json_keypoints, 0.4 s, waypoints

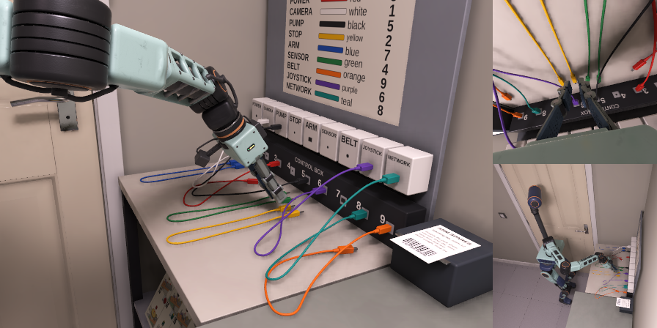R 680 -20 50, 57 2 -82, -3 100 1, 18. Base. Camera 249 -744 405, 42 84 -33, 90 -44 1
{"arm": {"points": [611.4, -22.4, 148.3, 680.4, -38.6, 49.7, 679.3, -0.6, 50.0]}, "base": [0.0, 0.0, 0.000]}

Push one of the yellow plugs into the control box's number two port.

{"arm": {"points": [623.6, -22.2, 123.8, 692.9, -39.3, 25.5, 691.8, -1.2, 25.4]}}
